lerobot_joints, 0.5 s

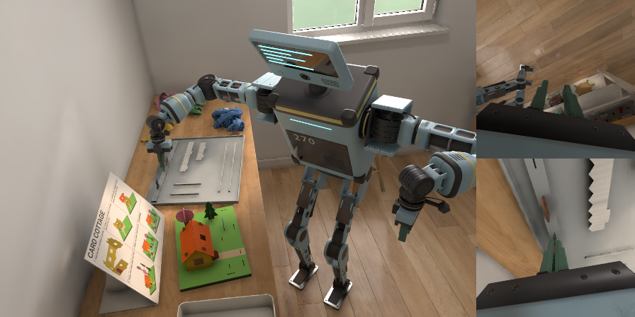R joints 115 96 -106 81 -78 66 -52, 370 -671 55, 17 11 -98, -55 84 0, 2. L joints 125 93 -97 132 -89 92 -51, 331 417 152, 0 0 -100, 100 0 0, 30. Torso joints 418. Base. Camera 1228 553 1036, -62 -54 -57, -60 79 -10
{"right_j1.pos": 114.9, "right_j2.pos": 95.6, "right_j3.pos": -105.6, "right_j4.pos": 80.7, "right_j5.pos": -78.0, "right_j6.pos": 66.4, "right_j7.pos": -51.6, "right_grip.pos": 2, "left_j1.pos": 124.6, "left_j2.pos": 93.0, "left_j3.pos": -96.9, "left_j4.pos": 131.8, "left_j5.pos": -89.0, "left_j6.pos": 92.1, "left_j7.pos": -51.2, "left_grip.pos": 27, "t1.pos": 417.6, "forward.pos": 0.0, "left.pos": 0.0, "turn_left.pos": 0.0}

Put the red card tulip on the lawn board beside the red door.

{"right_j1.pos": 115.5, "right_j2.pos": 96.2, "right_j3.pos": -103.7, "right_j4.pos": 81.3, "right_j5.pos": -78.8, "right_j6.pos": 68.8, "right_j7.pos": -51.4, "right_grip.pos": 0, "left_j1.pos": 124.6, "left_j2.pos": 93.0, "left_j3.pos": -96.9, "left_j4.pos": 131.8, "left_j5.pos": -89.0, "left_j6.pos": 92.1, "left_j7.pos": -51.2, "left_grip.pos": 27, "t1.pos": 417.6, "forward.pos": 0.1, "left.pos": 0.0, "turn_left.pos": 0.0}
